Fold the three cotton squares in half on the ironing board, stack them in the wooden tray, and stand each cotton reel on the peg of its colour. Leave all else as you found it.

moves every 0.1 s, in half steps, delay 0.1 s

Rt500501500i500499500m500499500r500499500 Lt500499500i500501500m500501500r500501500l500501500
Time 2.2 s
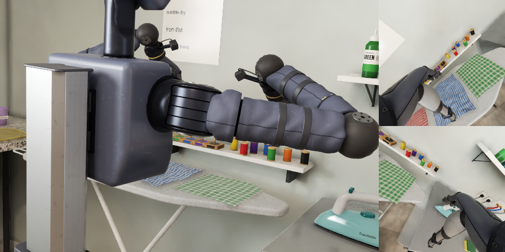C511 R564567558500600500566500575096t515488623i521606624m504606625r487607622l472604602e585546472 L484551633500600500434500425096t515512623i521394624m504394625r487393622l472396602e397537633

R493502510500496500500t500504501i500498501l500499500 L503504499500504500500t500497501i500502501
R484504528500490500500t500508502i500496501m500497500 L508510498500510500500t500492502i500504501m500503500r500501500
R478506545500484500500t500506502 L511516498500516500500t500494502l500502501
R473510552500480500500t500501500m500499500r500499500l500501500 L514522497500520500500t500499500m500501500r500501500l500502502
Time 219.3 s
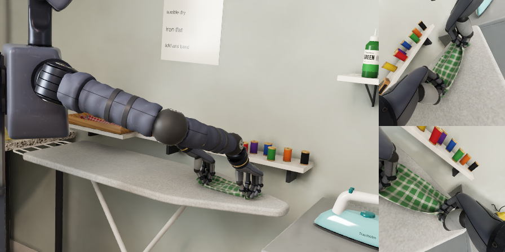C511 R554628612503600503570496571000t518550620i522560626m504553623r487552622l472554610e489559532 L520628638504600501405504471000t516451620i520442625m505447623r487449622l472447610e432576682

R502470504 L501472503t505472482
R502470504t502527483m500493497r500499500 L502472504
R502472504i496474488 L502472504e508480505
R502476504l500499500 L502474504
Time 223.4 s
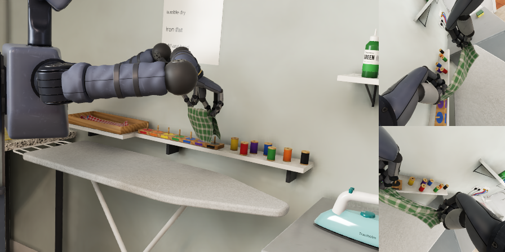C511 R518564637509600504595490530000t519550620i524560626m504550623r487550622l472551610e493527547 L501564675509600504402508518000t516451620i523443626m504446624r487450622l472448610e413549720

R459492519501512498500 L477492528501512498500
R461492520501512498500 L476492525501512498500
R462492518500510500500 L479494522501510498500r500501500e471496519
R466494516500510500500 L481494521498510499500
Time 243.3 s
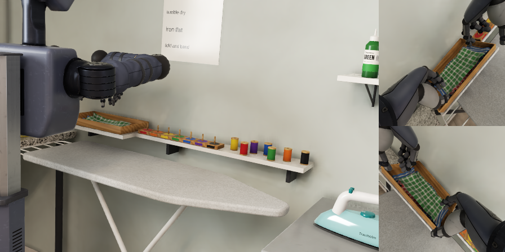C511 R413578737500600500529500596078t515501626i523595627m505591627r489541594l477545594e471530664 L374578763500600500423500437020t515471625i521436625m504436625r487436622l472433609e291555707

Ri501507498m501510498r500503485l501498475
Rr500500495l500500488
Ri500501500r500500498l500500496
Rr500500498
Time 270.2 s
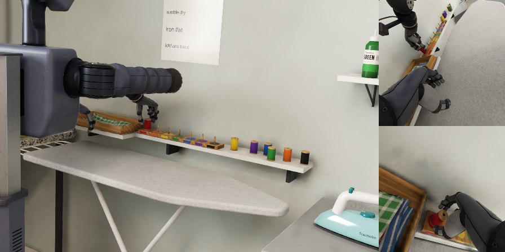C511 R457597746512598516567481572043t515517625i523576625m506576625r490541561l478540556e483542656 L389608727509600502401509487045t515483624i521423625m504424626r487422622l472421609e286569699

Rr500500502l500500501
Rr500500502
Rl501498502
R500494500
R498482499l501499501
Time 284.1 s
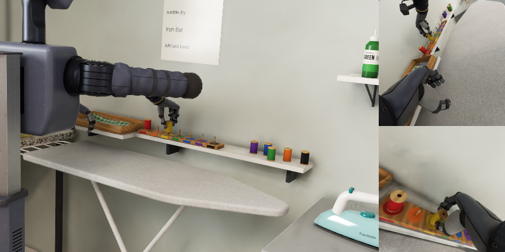C511 R482596730514598515567480571024t514527625i523567625m506566625r490543556l478541551e500543636 L389608727509600502401509487045t515483624i521423625m504424626r487422622l472421609e286568699

R500506500
hold
hold
hold
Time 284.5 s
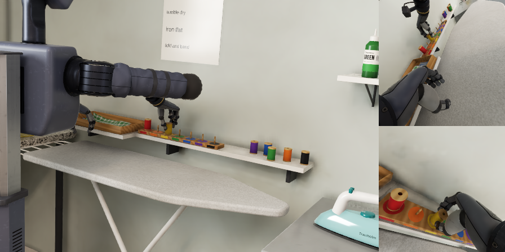C511 R482598730514598515567480571024t514527625i523567625m506566625r490543556l478541551e500544636 L389608727509600502401509487045t515483624i521423625m504424626r487422622l472421609e286568699

Rt500507498i500497499m500497499
Rt500501500i500499500m500499500
Rt500499500i500502500m500501500
Rt500498500i500503500m500503500
Rt500497500i500504500m500504500
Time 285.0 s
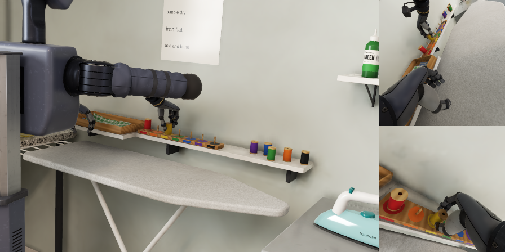C511 R482597730514598515567480571028t514525625i523569625m506568625r490543556l478541551e500544636 L389608727509600502401509487045t515483624i521423625m504424626r487422622l472421609e286568699

Rt500492500i500508500m500508500r500499502l500499501
Ri500506500m500507500r500498506l501497503
Rt501495500r500499504l501498505
Rm500502500r500499503
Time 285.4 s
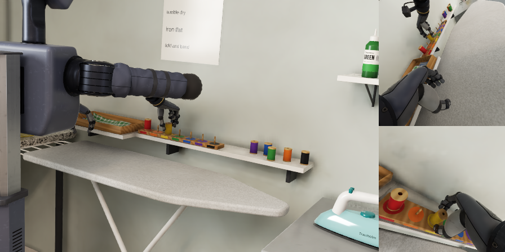C511 R482597730514598515567480571043t514518625i524576625m506576625r490541560l479539554e500544636 L389608727509600502401509487045t515483624i521423625m504424626r487422622l472421609e286568699

Rr500499505l500500502
Rl500500502
Rr500500504
Rl500500502
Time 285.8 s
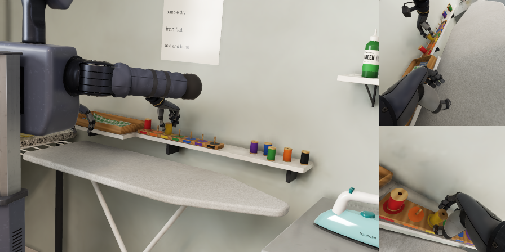C511 R482597730514598515567480571044t515517625i524576625m506576625r490540566l479539558e500544636 L389608727509600502401509487045t515483624i521423625m504424626r487422622l472421609e286568699

hold
Rl500500502
R500494500
R500482500
R500472500
R498464499
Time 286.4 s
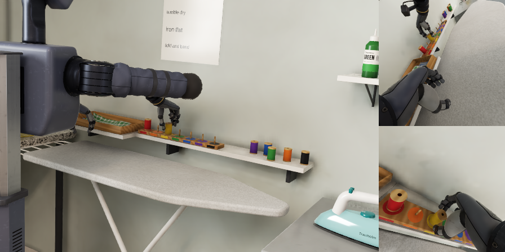C511 R482596730514598515567480572044t515517625i524576625m506576625r490540566l478539559e500543636 L389608727509600502401509487045t515483624i521423625m504424626r487422622l472421609e286568699

R501460498
R504462498
R506466494
R509472489
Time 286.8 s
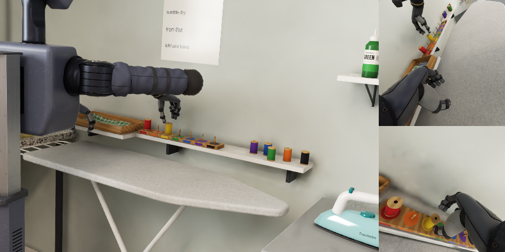C511 R482588730514598515567479571044t515517625i524576625m506576625r490540566l478539559e501539635 L389608727509600502401509487045t515483624i521423625m504424626r487422622l472421609e286568699

R508480491
R505492496
hold
R500500500
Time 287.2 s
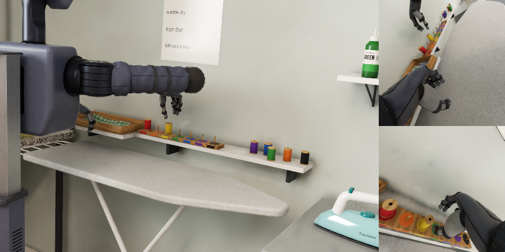C511 R484584728514598515567480572044t515517625i524576625m506576625r490540566l478539559e502537633 L389608727509600502401509487045t515483624i521423625m504424626r487422622l472421609e286568699

hold
R506500494
R520500484
R532500473503502499500
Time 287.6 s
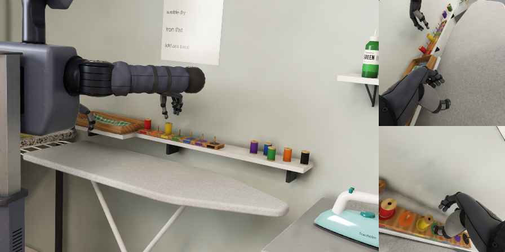C511 R485584727514598515567480572044t515517625i524576625m506576625r490540566l478539559e502537633 L389608727509600502401509487045t515483624i521423625m504424626r487422622l472421609e286568699

R538500467
R539500466501502498500
R543500463
R548500462501504498500
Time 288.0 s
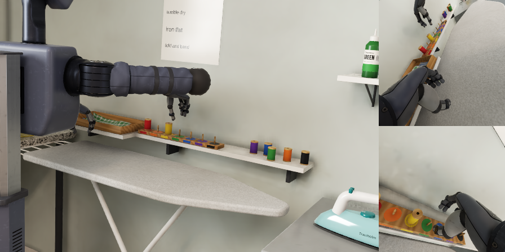C511 R494584719515598516568478570044t515517625i524576625m506576625r490540566l478539559e508538622 L389608727509600502401509488045t515483624i521423625m504424626r487422622l472421609e286568699

R551500459e519494448
R553500458
R556500455501504498500
R558500454
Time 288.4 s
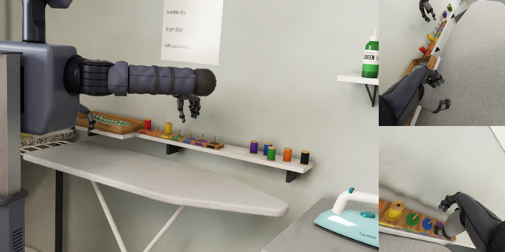C511 R505584711516597516569477569044t515517625i524576625m506576625r490540566l478539559e511537613 L389608727509600502401509487045t515483624i521423625m504424626r487422622l472421609e286568699

R559500457501504498500
R560500455
R563500455501502498500
R563498455501504498500
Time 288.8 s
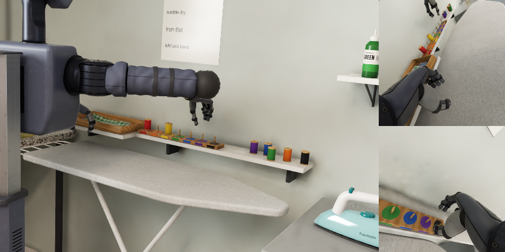C511 R518584701518597517570476567044t515517625i524576625m506576625r490540566l478539559e513537600 L389608727509600502401509487045t515483624i521423625m504424626r487422622l472421609e286568699

R564500456
R564500456501502498500
R563500458503502499500
R563500458503504499500
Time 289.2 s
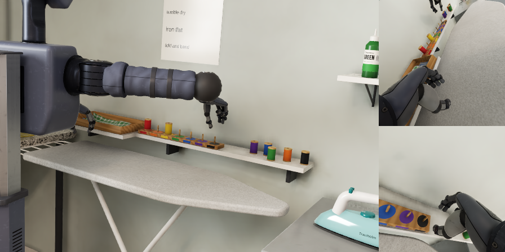C511 R532584691519597517571474565044t515517625i524576625m506576625r490540566l478539559e513538588 L389608727509600502401509488045t515483624i521423625m504424626r487422622l472421609e286568699

R563500458
R561500461
R560500463500502500500
R560500463
